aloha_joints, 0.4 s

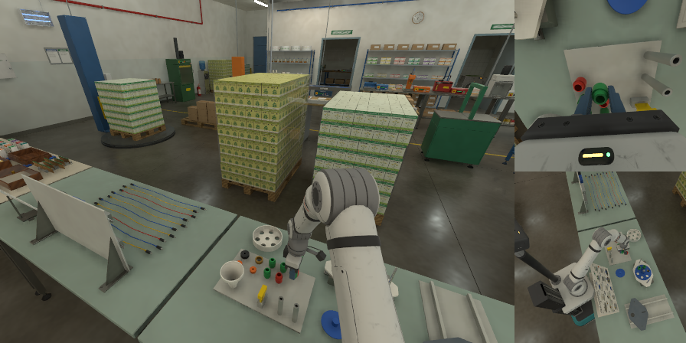R joints -12 44 104 0 32 -61, 582 110 96, 0 0 -100, -96 30 0, 29. Torso joints 599. Base. Camera 14 164 838, 87 14 -48, 15 -99 0
[-0.207, 0.762, 1.819, 0.005, 0.556, -1.068, 0.26, 0.599, 0.000, 0.000, 0.000]

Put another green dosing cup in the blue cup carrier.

[-0.111, 0.631, 1.771, 0.004, 0.739, -1.162, 0.00, 0.599, 0.000, 0.000, -0.001]
